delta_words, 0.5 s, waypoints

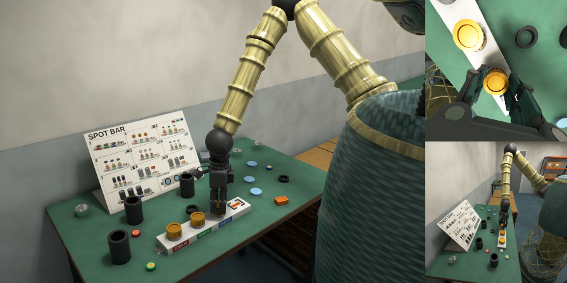R 18 627 882, 0 100 1, 10 -1 99, 44. Base. Camera 1496, 0 41 91, 100 0 0

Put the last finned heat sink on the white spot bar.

R down 7 tipaway 0 close 6 B500500500
